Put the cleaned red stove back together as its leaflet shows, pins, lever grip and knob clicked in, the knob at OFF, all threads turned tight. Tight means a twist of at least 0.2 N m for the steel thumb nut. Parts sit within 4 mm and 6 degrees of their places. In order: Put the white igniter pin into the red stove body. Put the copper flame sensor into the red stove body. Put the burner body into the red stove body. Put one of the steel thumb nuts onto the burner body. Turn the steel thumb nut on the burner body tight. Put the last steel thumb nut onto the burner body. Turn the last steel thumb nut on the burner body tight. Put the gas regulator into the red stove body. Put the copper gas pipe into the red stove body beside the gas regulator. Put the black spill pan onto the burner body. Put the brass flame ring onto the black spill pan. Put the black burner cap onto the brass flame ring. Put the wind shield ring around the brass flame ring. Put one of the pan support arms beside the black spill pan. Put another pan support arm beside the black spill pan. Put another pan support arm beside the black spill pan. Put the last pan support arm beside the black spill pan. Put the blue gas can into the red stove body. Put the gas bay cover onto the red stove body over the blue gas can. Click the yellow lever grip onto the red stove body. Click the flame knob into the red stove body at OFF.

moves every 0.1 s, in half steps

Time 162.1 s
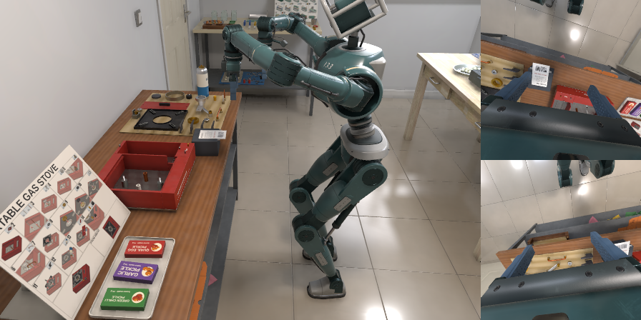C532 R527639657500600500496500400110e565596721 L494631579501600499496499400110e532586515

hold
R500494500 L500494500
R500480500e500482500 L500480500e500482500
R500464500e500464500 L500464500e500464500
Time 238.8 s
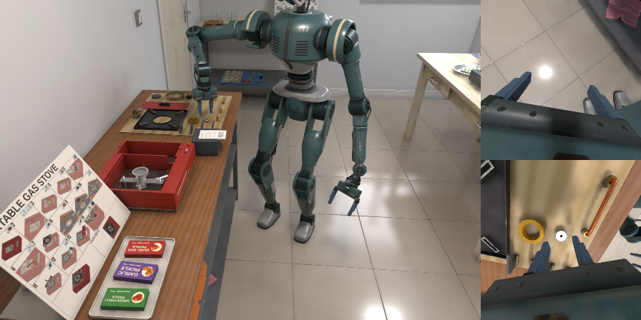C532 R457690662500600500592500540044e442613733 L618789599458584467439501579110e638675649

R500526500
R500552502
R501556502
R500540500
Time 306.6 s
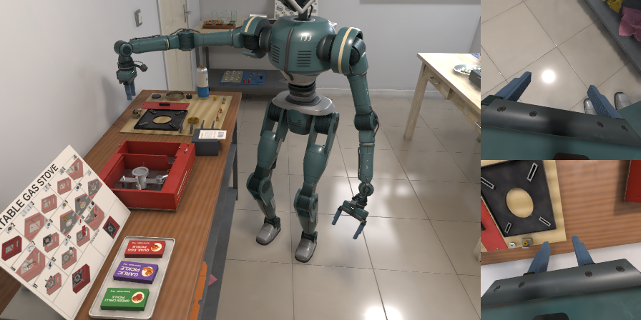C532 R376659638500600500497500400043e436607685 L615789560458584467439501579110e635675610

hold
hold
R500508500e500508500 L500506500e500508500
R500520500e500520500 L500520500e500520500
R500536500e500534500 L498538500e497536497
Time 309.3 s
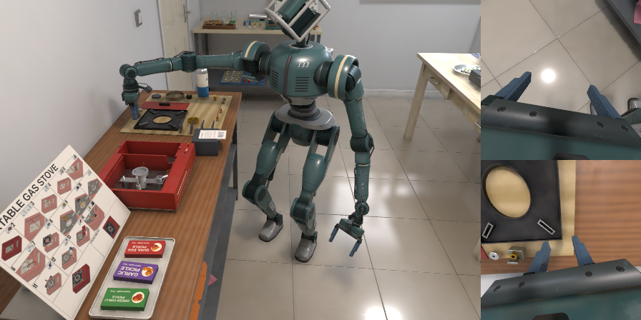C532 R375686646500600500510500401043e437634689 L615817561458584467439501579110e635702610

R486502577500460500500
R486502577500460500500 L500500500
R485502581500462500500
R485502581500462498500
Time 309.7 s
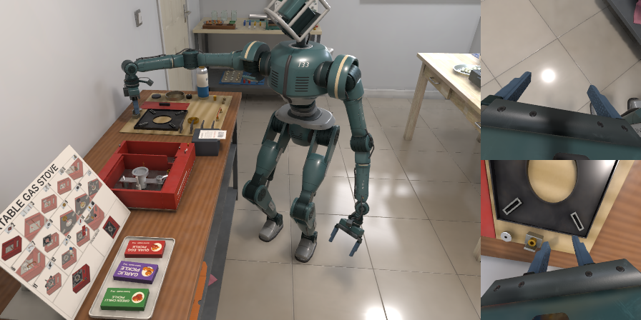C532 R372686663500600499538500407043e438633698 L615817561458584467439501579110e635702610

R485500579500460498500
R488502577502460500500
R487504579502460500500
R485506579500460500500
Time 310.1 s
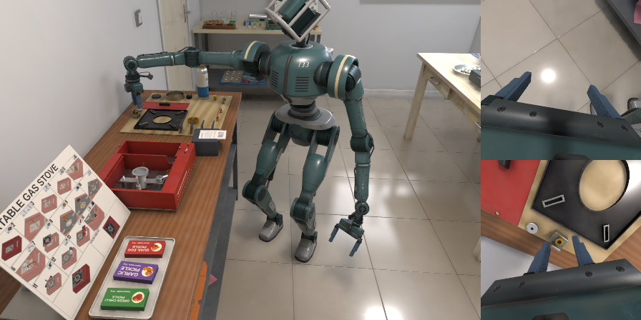C532 R369687679500600500563500422043e440632703 L615817561458584467439501579110e635702610

R484510576500460500500
R487514573500464500500
R489516563500468500500
R493510539500480500500
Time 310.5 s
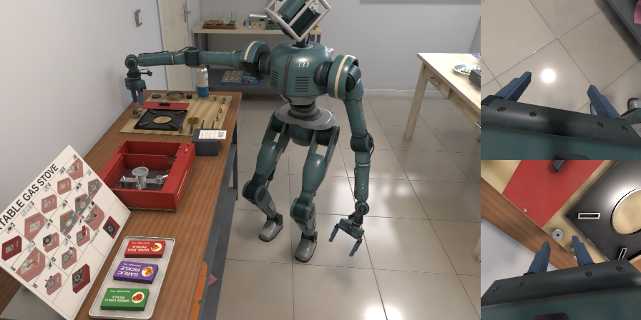C532 R366690694500600499580499440043e440632704 L615817561458584467439501579110e635702610

R497504514502492500500
hold
hold
hold
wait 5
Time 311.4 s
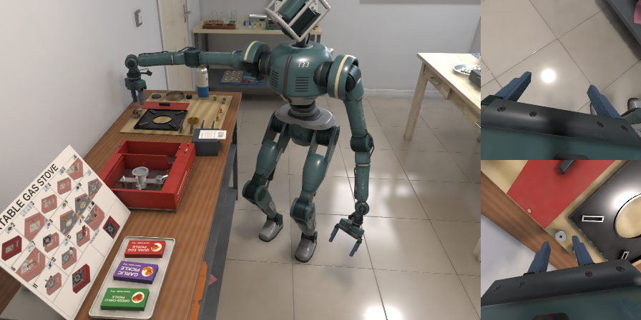C532 R366690694500600500581500441043e440632704 L615817561458584467439501579110e635702610

R498500500
hold
hold
hold
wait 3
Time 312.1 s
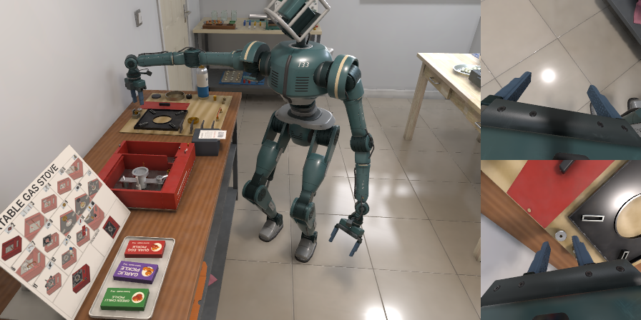C532 R366690694500600500581500441043e440633703 L615817561458584467439501579110e635702610

R500528502
R500554502
R500558502
R500542500
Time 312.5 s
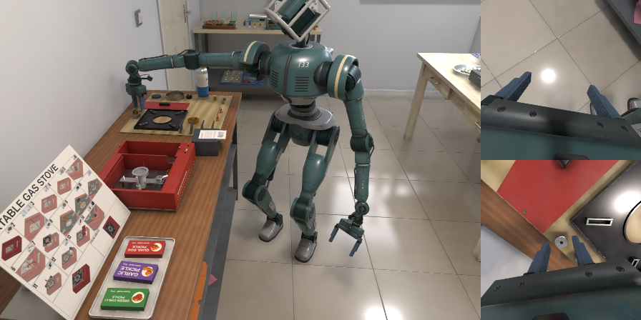C532 R366697694500600500581500441043e440635702 L615817561458584467439501579110e635702610

R500522500
hold
hold
R502498500500500500460
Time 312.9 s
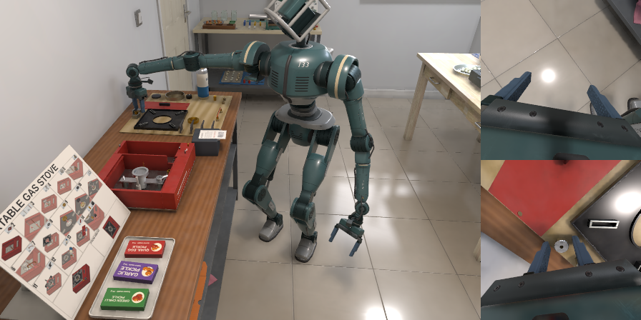C532 R366701694500600500581500441043e440636701 L615817561458584467439501579110e635702610

R500500500500500500460
R500500500500500500460
hold
hold
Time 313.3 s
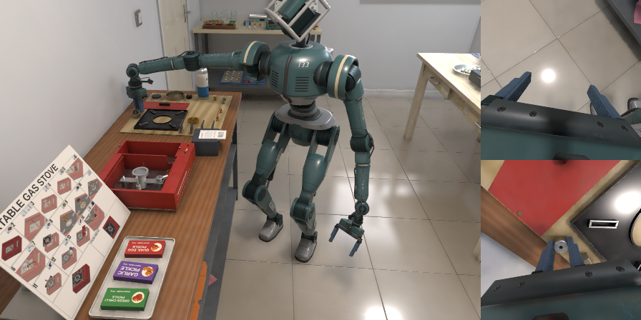C532 R366701694500600500581500441024e440636702 L615817561458584467439501579110e635702610

hold
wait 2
R506468485500492500500
R512438466500482500500
R519424445500472500500
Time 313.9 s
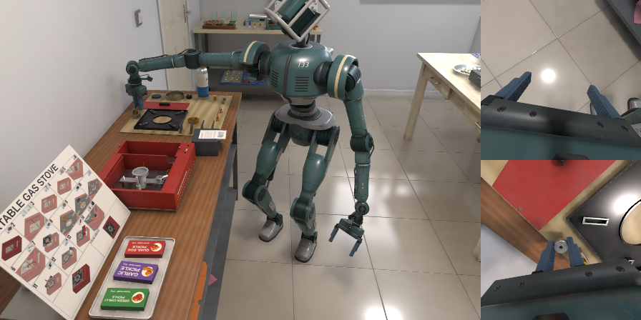C532 R367695691500600500584500446024e441634705 L615817561458584467439501579110e635702610

R524434434498466500500
R526456426498462500500
R528476427500460500500
R526488424500460500500
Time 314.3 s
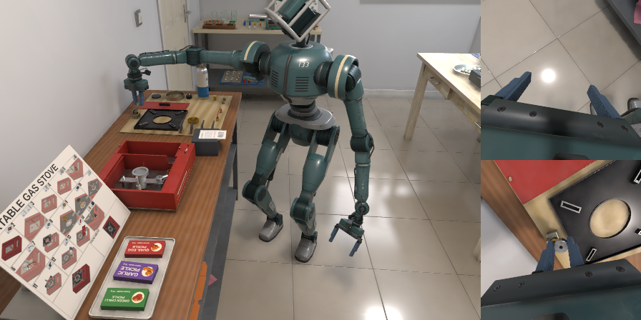C532 R371685678500600500594500467024e441631707 L615817561458584467439501579110e635702610

R526492424500462498500
R526492424500462498500
R526492424500460500500e490496481
R526490426498460500500
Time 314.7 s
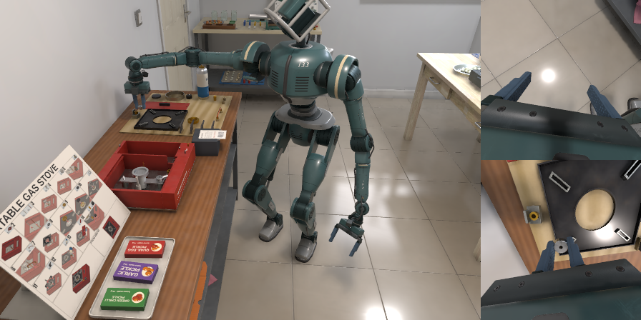C532 R378683661500600501600500499024e440632703 L615817561458584467439501579110e635702610

R524490426498462500500
R526492426500462500500
R526492424500462500500
R526490424500462500500
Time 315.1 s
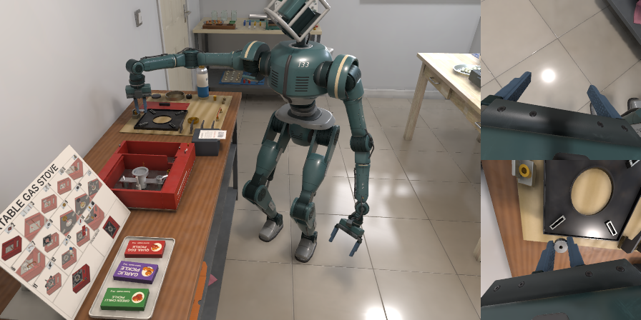C532 R383681645500600500596500527024e438632697 L615817561458584467439501579110e635702610

R526490424500460500500
R526490426500460500500
R526492426500462498500
R526492426500462500500
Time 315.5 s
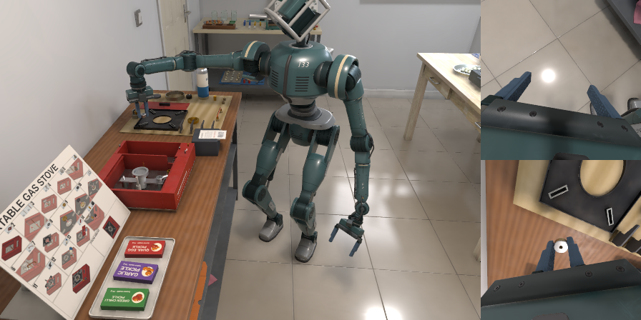C532 R389679629500600500585500553024e436633687 L615817561458584467439501579110e635702610

R526492426500462500500
R525492430500464500500
R521494437500468500500
R513496462500480500500e500490475
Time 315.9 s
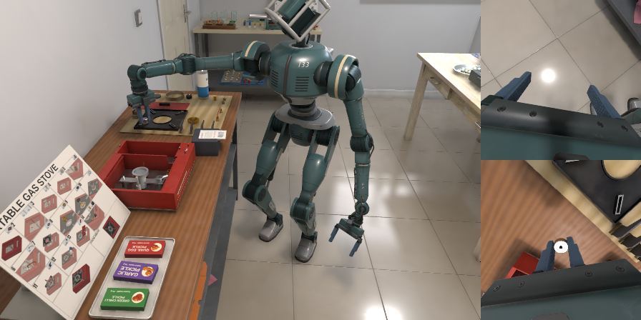C532 R394677614500600500568500573024e436633677 L615817561458584467439501579110e635702610

Re500492492
R500498500498500500500
hold
hold
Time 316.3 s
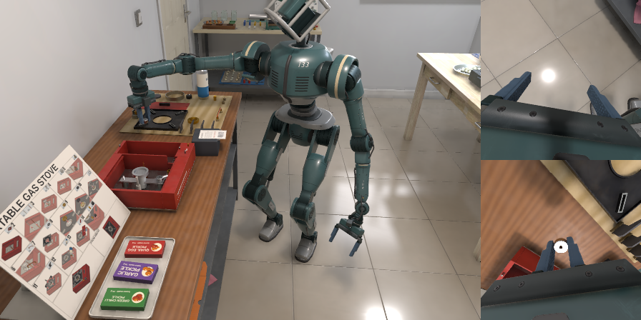C532 R395677613500600500566500575024e436632676 L615817561458584467439501579110e635702610

R500492500e500492500 L500492500e501492502
R500478502e500478500 L500478500e501478502
R500462500e500462500 L500462500e503464503
R500450500e500454498 L500450500e513454507
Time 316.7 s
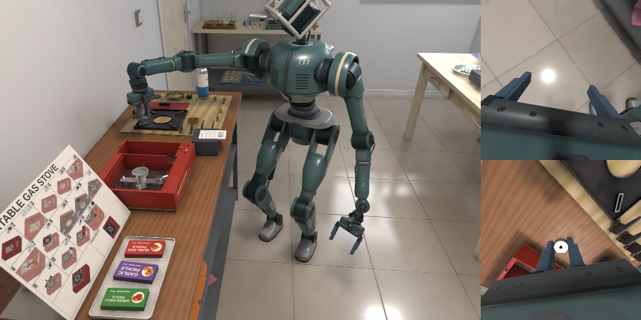C532 R395673613500600500566500575024e436628676 L615812561458584467439501579110e636698611

R500448500e500454498 L500446500e516450510
R500450500e500456498 L500450500e511452507
R500456500e500458498 L500456500e500458500
R500458500e500456500 L500458500e498458500
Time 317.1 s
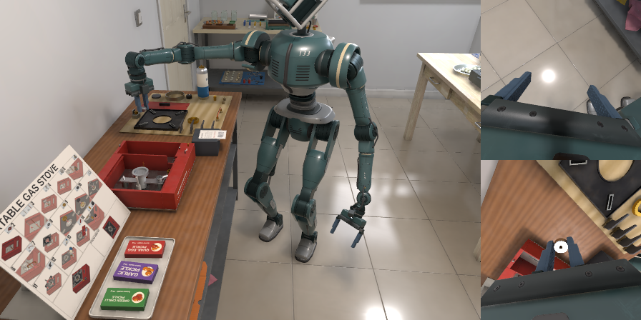C532 R395662613500600500566500575024e436619675 L615802561458585467439501579110e638688612

R500458500e500456500 L498458500e500458500
R500458500e500458500 L500458500e500458500
R500460500e500458500 L502460500e499458498
R500464500e500460500 L500462500e491460496
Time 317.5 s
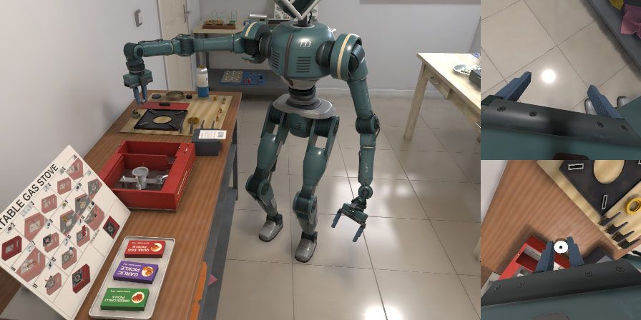C532 R395653613500600500566500575024e436610676 L615793561458585467439501579110e638679612

R500472500e500464500 L498472500e477466486
hold
hold
hold
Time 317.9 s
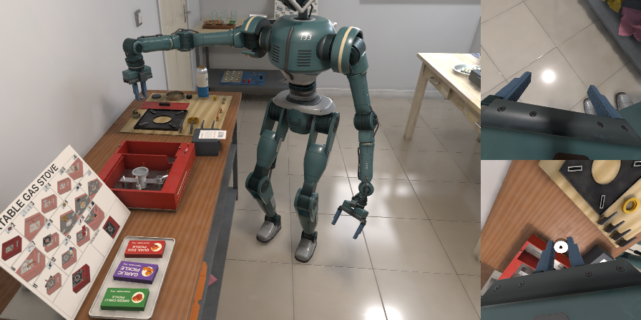C532 R395650613500600500566500575024e436605676 L615789561458584467439501579110e635675610

hold
hold
B501501500
B506503500
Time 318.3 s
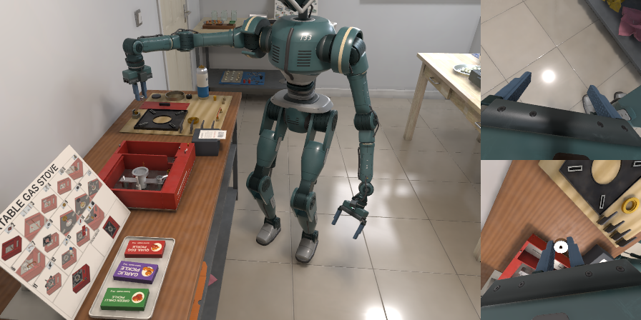C532 R395650613500600500566500575024e436605676 L615789561458584467439501579110e635675610

B516508500
B527514500
B538519500
B547524500
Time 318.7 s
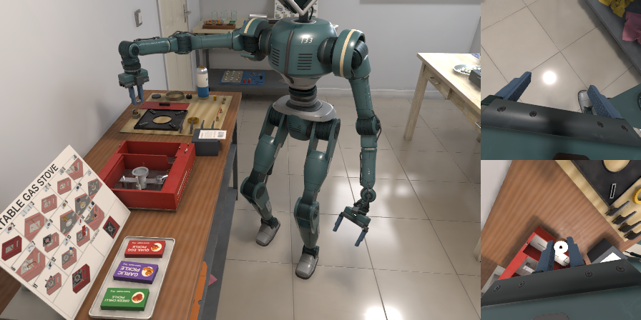C532 R394650599500600500566500575024e435605664 L614789547458584467439501579110e634675599

B553527500
B557529500
B559530500
B558530500
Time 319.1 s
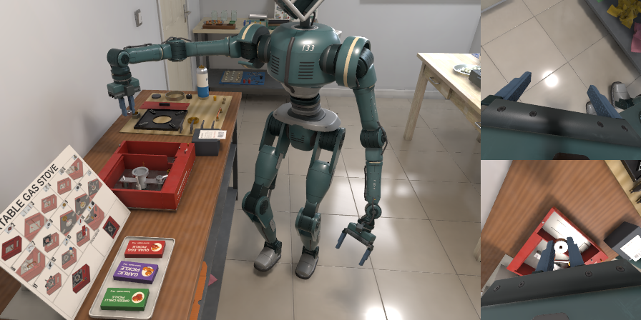C532 R391650572500600500566500575024e432605638 L611789519458584467439501579110e632675573

B555528500
R500498500 B549525500
B542521500
B532516500
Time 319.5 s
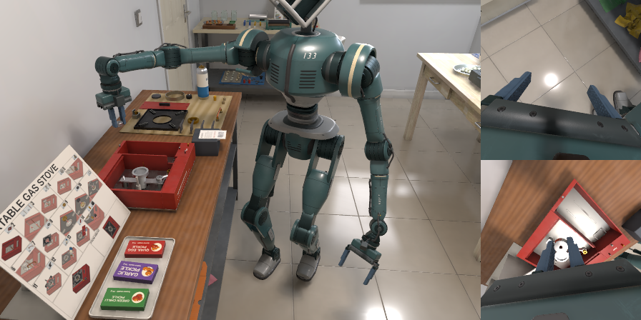C532 R389650549500600500566500575024e430605614 L609789497458585467439501579110e629675549

B521511500
B510505500
hold
hold
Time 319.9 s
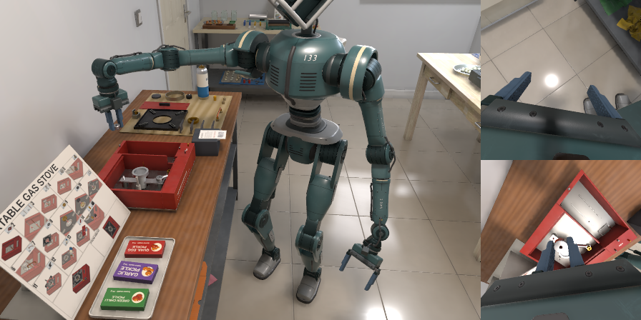C532 R388650545500600500566500575024e429605608 L608789493458585467439501579110e629675542

hold
hold
hold
hold
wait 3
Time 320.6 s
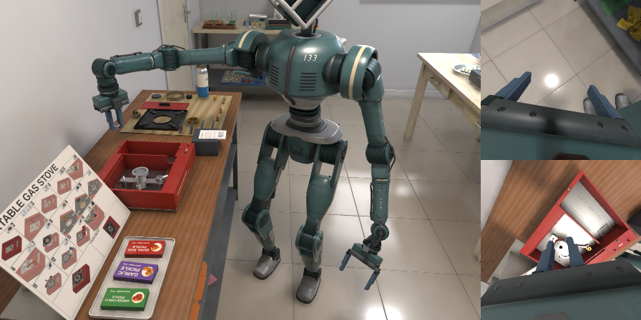C532 R388650545500600500566500575024e429605608 L608789493458584467439501579110e629675543

hold
hold
R500500502
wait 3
R505518489500486500500
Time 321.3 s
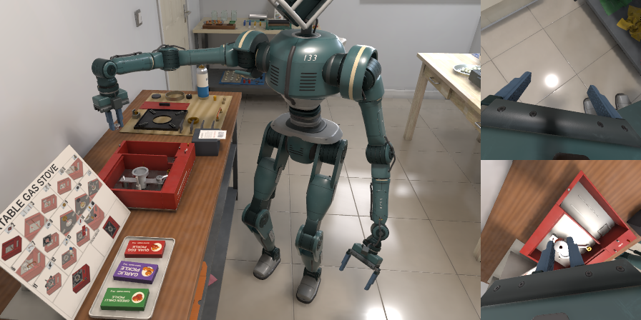C532 R388650545500600500565500576024e429605608 L608789493458584467439501579110e629675543

R509538480500470500500
R510548474500464500500
R509546471500464500500
R508546473500462500500
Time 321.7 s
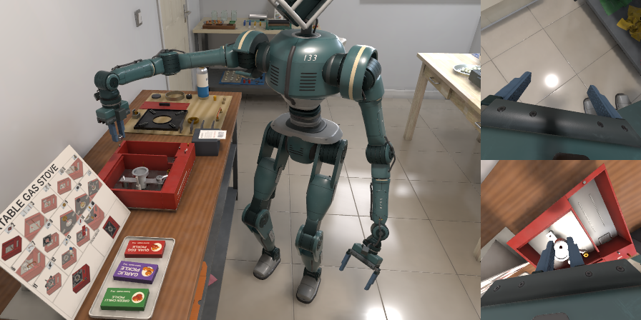C532 R391660540501600500543500590024e430608605 L608789493458584467439501579110e629675543

R508546473500462500500
R508548473500464502500
R509548471500464502500
R508548473500464500500
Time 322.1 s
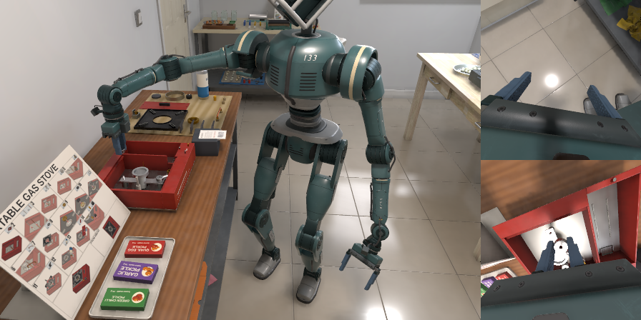C532 R392670534500600500517500598024e430612600 L608789493458584467439501579110e629675543

R508546473500462500500
R508548473500462500500
R507546473500464500500
R508550477500470500500
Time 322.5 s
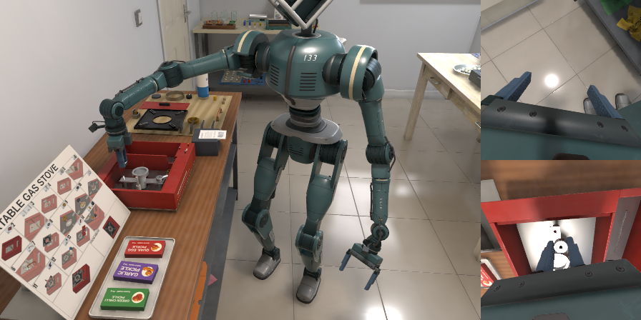C532 R394680528500600500491500600024e432616594 L608789493458584467439501579110e629675543

R507548481500476500500
R505530489500486502500
R501510496
hold
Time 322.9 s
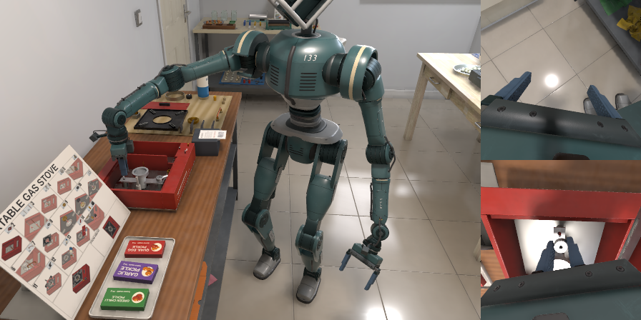C532 R395685526499600500482500598024e434619591 L608789493458584467439501579110e629675543

hold
hold
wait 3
R490506498499500498500
R484512496
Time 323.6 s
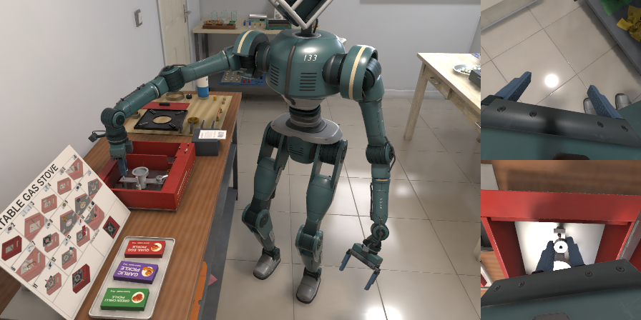C532 R394686526500600500482500598024e434619590 L608789493458584467439501579110e629675543

R489514495
R495514497
R498514500
R498514500
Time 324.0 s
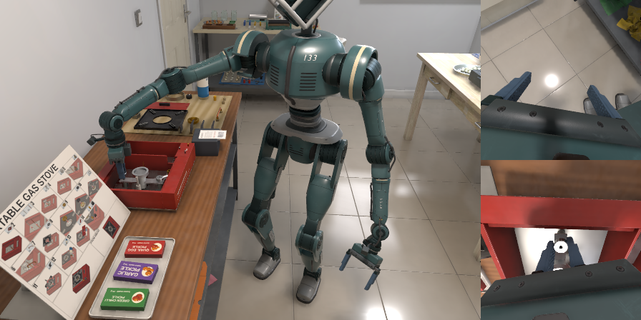C532 R393689526500600499482501598024e435621587 L608789493458584467439501579110e629675543

R500510500
hold
hold
hold
R500506500
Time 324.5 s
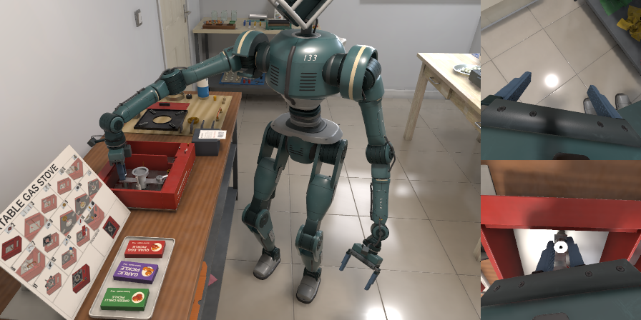C532 R393690526500600499482501598024e435621587 L608789493458584467439501579110e629675543

R500510500500506500500
R500510500500542500500
R500506500500582500500e500498500
R500506500500604500500
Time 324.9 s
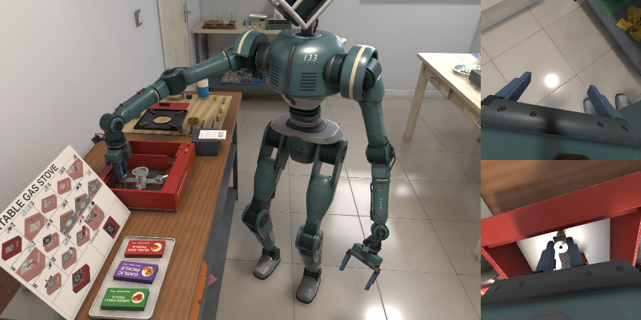C532 R393691526500600499521500598024e435621586 L608789493458584467439501579110e629675543

R500506500500608500500
R500506500500610500500
R500506498500610500500
R500506498500610500500e500500498
